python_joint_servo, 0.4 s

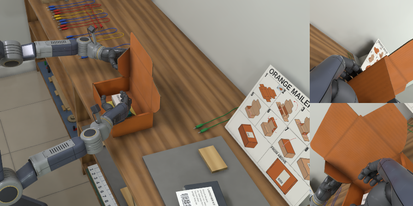R joints 49 15 -57 86 93 -37 7, 549 -39 928, 15 99 -8, 99 -15 3, 52, tips 15 13 125, 21 80 126, 4 81 126, -12 81 122, -26 83 108. L joints 33 45 -50 49 129 -51 -8, 653 96 955, -2 -100 0, -100 2 0, 58, tips 15 -8 124, 21 -80 125, 4 -80 125, -12 -81 121, -27 -83 109. Torso joints 557. Base. Camera 165 -1164 1925, 34 68 -65, 91 -41 4
right.servo_j([0.862, 0.265, -0.999, 1.502, 1.617, -0.645, 0.117])
right.gripper.move(0.052)
right.move_thumb(0.015, 0.013, 0.125)
right.move_index(0.021, 0.080, 0.126)
right.move_middle(0.004, 0.081, 0.126)
right.move_ring(-0.012, 0.081, 0.122)
right.move_little(-0.026, 0.083, 0.108)
left.servo_j([0.567, 0.792, -0.876, 0.863, 2.243, -0.885, -0.144])
left.gripper.move(0.058)
left.move_thumb(0.015, -0.008, 0.124)
left.move_index(0.021, -0.080, 0.125)
left.move_middle(0.004, -0.080, 0.125)
left.move_ring(-0.012, -0.081, 0.121)
left.move_little(-0.027, -0.083, 0.109)
torso.move(0.557)
base.move(0.000, 0.000, 0.000)

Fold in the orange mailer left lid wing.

right.servo_j([0.946, 0.306, -1.000, 1.548, 1.671, -0.716, 0.208])
right.gripper.move(0.053)
right.move_index(0.021, 0.081, 0.126)
right.move_little(-0.028, 0.083, 0.110)
left.servo_j([0.665, 0.776, -0.884, 0.909, 2.214, -0.897, -0.111])
left.gripper.move(0.053)
left.move_thumb(0.015, -0.013, 0.124)
left.move_middle(0.004, -0.081, 0.125)
